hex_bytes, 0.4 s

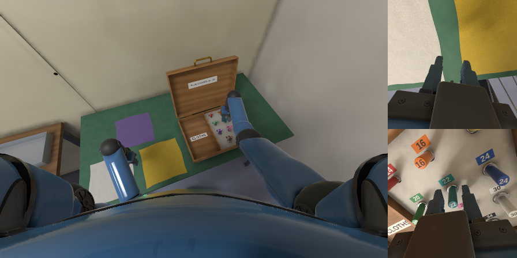R 223 816 543, 0 100 0, 100 0 0, 34. L -335 757 218, 1 100 0, 100 -1 1, 35. Base. Head 0 60. Camera 874, 0 87 50, 100 0 0

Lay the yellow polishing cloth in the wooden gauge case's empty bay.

7A47825A07FF808772A2A8158428288018005FAA1F800800800800800
